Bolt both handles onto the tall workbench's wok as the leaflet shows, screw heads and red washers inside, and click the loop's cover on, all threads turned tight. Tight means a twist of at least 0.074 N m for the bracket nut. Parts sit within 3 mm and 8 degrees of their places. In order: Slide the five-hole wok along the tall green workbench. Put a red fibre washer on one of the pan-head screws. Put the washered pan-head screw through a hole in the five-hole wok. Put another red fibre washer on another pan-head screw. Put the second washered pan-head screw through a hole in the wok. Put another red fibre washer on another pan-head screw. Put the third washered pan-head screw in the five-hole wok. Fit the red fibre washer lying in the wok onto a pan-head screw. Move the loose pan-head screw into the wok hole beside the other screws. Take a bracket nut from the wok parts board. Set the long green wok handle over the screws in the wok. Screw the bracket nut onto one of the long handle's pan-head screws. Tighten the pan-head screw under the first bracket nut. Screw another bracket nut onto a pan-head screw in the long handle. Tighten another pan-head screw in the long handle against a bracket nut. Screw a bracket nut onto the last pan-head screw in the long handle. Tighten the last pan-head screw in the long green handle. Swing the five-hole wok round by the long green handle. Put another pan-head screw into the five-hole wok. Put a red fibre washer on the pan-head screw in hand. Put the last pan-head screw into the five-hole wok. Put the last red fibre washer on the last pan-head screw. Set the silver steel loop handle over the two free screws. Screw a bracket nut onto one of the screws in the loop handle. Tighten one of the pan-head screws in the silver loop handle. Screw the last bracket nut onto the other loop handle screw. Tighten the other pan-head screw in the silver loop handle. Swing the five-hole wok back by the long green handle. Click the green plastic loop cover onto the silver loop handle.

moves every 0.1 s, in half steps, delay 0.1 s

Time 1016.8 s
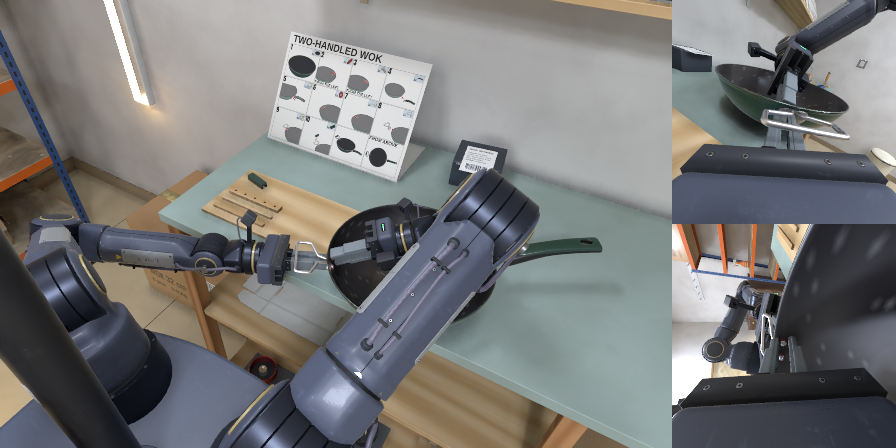C542 R495664409406535503535589529013e540589352 L493667409600501493493481402007e356662419

R500498498613458496500
R500498498611460494500
R500498498613458494500
R500498498611458494500
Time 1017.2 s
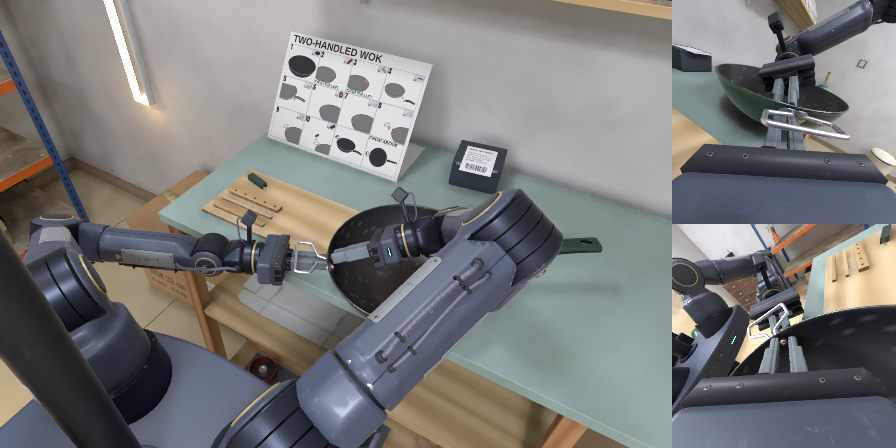C542 R495664409406535504518538591013e546592347 L493667409600501493493481402007e356662419

R500498498615456496500e532536476
R500500498613458496500
R502500498611460494500
R500498498613458494500
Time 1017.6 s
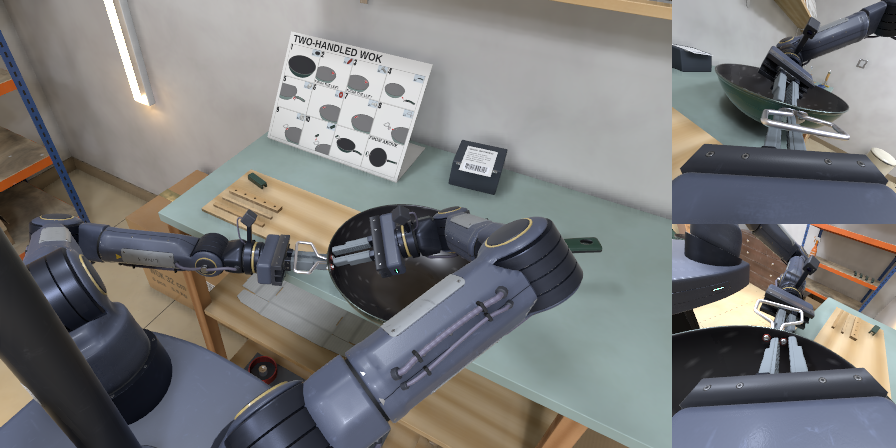C542 R495664409406535504489460591013e552599343 L493667408600501493493481402007e356662419

R500498498613458494500
R500500498611458494497
R499500496611458494500
R498498498605460495500e521550480
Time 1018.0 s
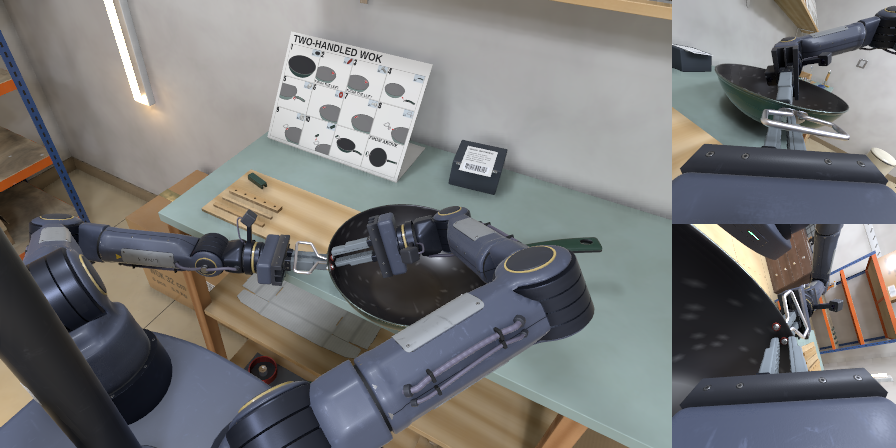C542 R495664409406535503467410528013e557606338 L493667408600501493493481402007e356662419

R498498498568474496500
hold
hold
hold
